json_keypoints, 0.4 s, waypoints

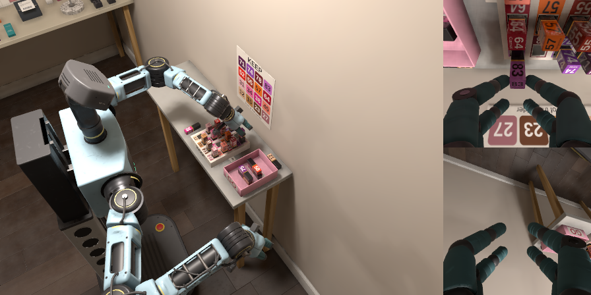R 374 -433 186, 41 22 -88, -48 88 0, 27, tips 19 -22 131, 19 21 131, -19 21 131, -19 -21 131. L 573 44 116, 52 7 -85, -14 99 0, 18, tips 19 17 131, 19 -17 131, -19 -18 131, -19 17 131. Base. Camera 123 -836 1228, 23 58 -78, 91 -42 -4
{"right": {"points": [324.3, -459.4, 292.1, 384.7, -453.2, 186.0, 362.4, -412.0, 186.1], "thumb": [18.6, -21.5, 131.1], "index": [18.6, 21.5, 131.4], "middle": [-18.6, 21.5, 131.4], "ring": [-18.6, -21.5, 131.4]}, "left": {"points": [510.5, 35.0, 217.4, 570.8, 62.7, 115.6, 576.0, 25.1, 115.5], "thumb": [18.7, 17.5, 131.3], "index": [18.6, -16.6, 131.2], "middle": [-18.6, -18.4, 130.9], "ring": [-18.6, 16.6, 130.9]}, "base": [0.0, 0.0, 0.000]}

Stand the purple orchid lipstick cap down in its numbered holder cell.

{"right": {"points": [324.3, -459.7, 291.9, 384.8, -453.5, 185.9, 362.5, -412.2, 185.9], "thumb": [18.6, -21.5, 130.7], "index": [18.6, 21.4, 131.5], "middle": [-18.6, 21.4, 131.5], "ring": [-18.6, -21.4, 131.5]}, "left": {"points": [512.6, 35.9, 190.0, 573.4, 61.6, 88.3, 577.9, 26.6, 88.2], "thumb": [18.7, 16.0, 131.0], "index": [18.6, -14.6, 131.3], "middle": [-18.6, -18.8, 131.2], "ring": [-18.6, 15.8, 130.9]}, "base": [-0.4, 0.3, 0.000]}
